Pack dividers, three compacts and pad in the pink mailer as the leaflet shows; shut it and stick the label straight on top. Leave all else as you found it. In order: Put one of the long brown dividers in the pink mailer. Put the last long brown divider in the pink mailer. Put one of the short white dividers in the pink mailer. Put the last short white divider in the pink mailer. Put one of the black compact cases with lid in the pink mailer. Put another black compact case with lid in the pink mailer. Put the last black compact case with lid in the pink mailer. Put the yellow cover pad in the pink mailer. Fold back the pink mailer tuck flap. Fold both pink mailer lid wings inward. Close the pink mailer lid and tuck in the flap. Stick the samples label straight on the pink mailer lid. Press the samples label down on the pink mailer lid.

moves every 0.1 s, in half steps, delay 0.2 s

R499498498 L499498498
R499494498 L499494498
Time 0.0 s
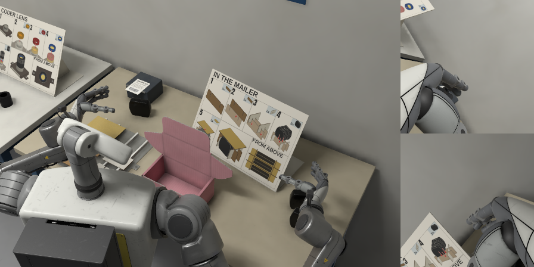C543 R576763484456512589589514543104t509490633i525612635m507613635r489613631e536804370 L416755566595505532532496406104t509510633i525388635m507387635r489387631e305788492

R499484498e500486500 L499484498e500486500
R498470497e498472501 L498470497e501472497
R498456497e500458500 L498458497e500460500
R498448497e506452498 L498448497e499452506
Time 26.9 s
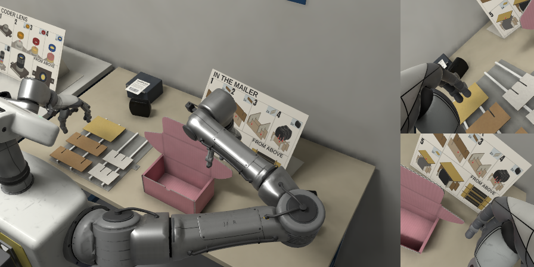C543 R508742479471592474562539568032t513516634i516582636m506547580r490543571e551703398 L386773550500600500433501426071t512492634i526405635m506405635r489457571e285702509

R394524542488544526500t501508500i499494499 L464580488502484499500e490560480
R393526540489546528500t499500500i500496499 L474556488501488502500e490558480
R394526539491546527500t501509498i502485497m500500498r500500498 L485530491e495536489
R394528539492544529500t500501500i500499500m500500501r499500500 L497510495
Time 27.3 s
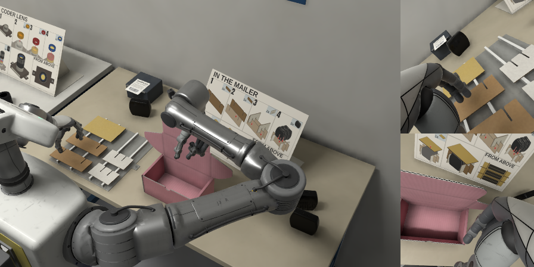C543 R484747489449582476572557541017t515526634i516572636m506547580r490543571e545704419 L377793548501600501443501418071t511493634i526405635m507405635r489457572e281712505

R397528540492544529500t500503501i499503501m500500501r500500501 Lm499500500
R398526537492542529500t499500500i499502500r500500501
R414520529493536523500t501512497i502488497m500500497r500500498
R437514521496528517500t500501500i499502500m500501500r499500500
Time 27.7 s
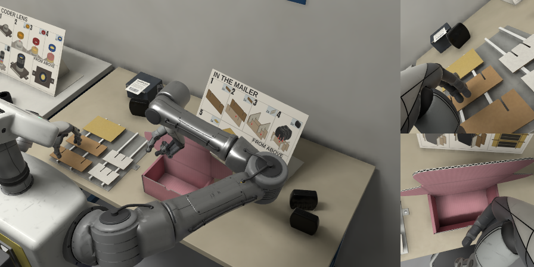C543 R461753499428569490568572513011t515530634i517567635m507547580r489543571e537712433 L375797547500600501446500416072t511493634i526405635m507405635r489457572e280717503

R467508512499516510500m500500501r500500501
L501496497
Ri500503501
hold
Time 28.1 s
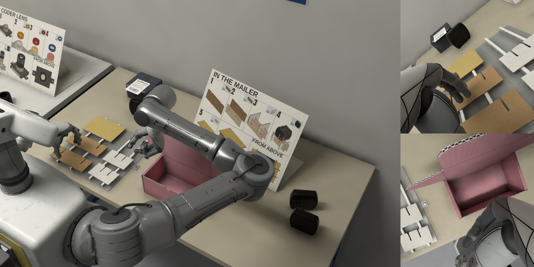C543 R446756505420560503559580497008t516533634i517566635m507547580r489543571e531719440 L375797547500600501446500416072t511493634i526405635m506405635r489457572e280717503

hold
hold
R502498496
hold
hold
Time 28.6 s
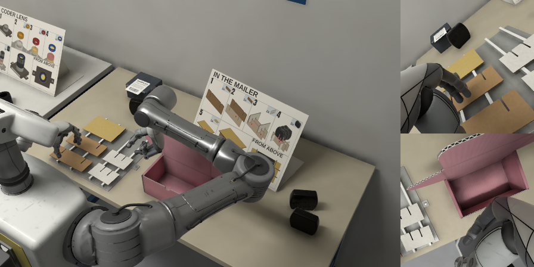C543 R446756505419559503559581497011t515531634i517569635m507547581r489543572e531719440 L375797547500600501446500416072t511493634i526405635m506405635r489457572e280717503

hold
L500516493501498497500
L498532489
L498538489
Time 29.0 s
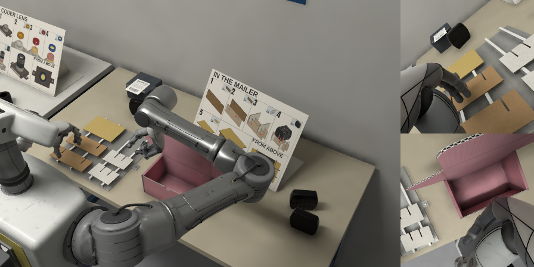C543 R447756505419559503559581497011t515531634i517569635m507547581r489543572e532719439 L375797547500600501446501416072t511493634i526405635m506405635r489457572e280717503

R501498497 L499534491
L500530496
L501524497
L501514497
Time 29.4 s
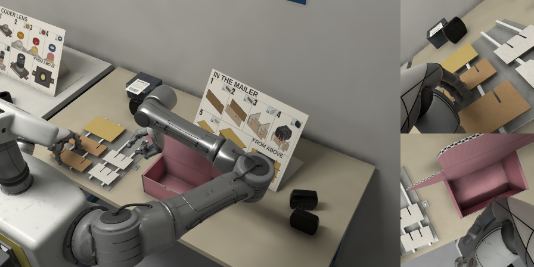C543 R446756505419559503559581497011t515531634i517569635m507547581r489543572e532719439 L375805545501600501447501415072t511493634i526405635m506405635r489457572e280723501

hold
L501498497
hold
hold
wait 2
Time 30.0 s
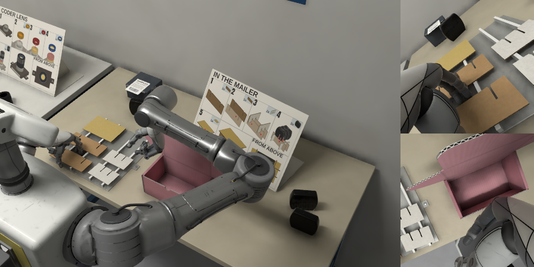C543 R447756505419559503559581497011t515531634i517569635m507547581r489543572e532719439 L375808545501600501447501415072t511493634i526405635m506405635r489457572e281727500

L501496497
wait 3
Lt501497500i500504500m500503500
Lt501495500i500506500m500505500
Li500506500m500505500
Lt501496500i500506500m500505500
Lt501496500i500505500m500505500
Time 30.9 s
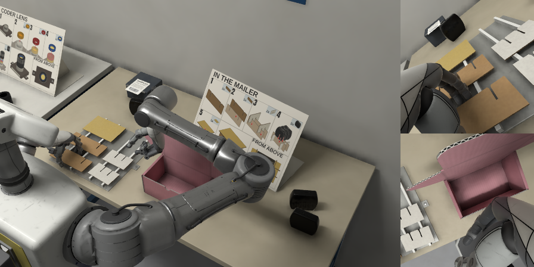C543 R447756505419559503559581497011t515531634i517569635m507547581r489543572e532719439 L375808545501600501447501415064t512489634i526410635m506409635r489457572e281727501

Lt501496500i500505500m500505500
Lt500501500i500499500m500505500
Lt500497500i500501500m500501500r500500499
Lt500492500i500503500m500501500r500500497
Lt501491500m500501499
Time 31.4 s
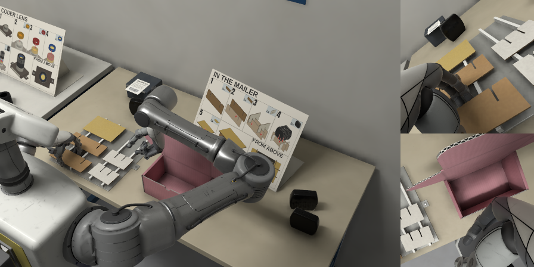C543 R447756505419559503559581497011t515531634i517569635m507547581r489543572e532719439 L375808545501600501447501415058t512488634i526414635m506414636r489457572e281727501

Lt500492500i500504500m500503499r500500497
Lt500493499m500504499r500500497
Lt500493499r500500497
Lt500493499r500500497
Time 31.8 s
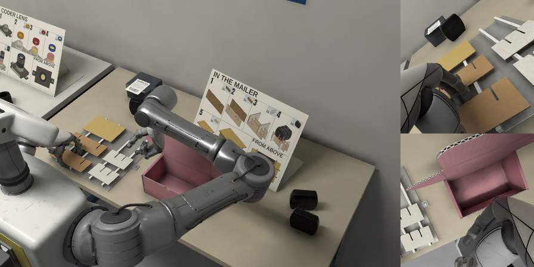C543 R447756505419559503559581497011t515531634i517569635m507547581r489543572e532719439 L375808545501600501447501415056t513486634i526414636m506413635r489456568e281727501

hold
L501486497t500493500r500499498
L501464497
L510442494502504499500
